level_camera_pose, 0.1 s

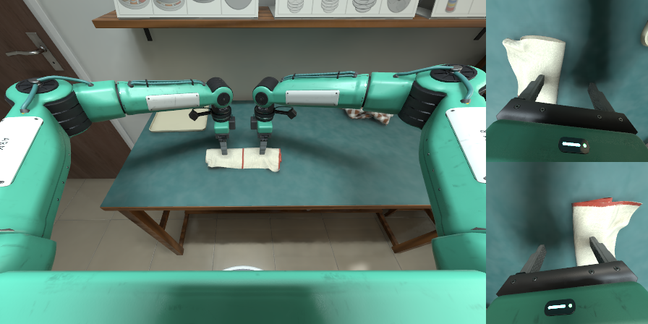R 72 475 496, 0 100 0, 2 0 -100, 90. L -71 475 493, 1 100 0, -4 0 100, 90. Base. Head 0 50. Camera 1285, 0 77 64, 100 0 0
R518619374500600500502500400090 L482619373501600500496500600090 B500500500 E500500

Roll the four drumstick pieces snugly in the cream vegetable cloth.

R518619374500600501502501400089 L482619374501600501497499600090 E500499
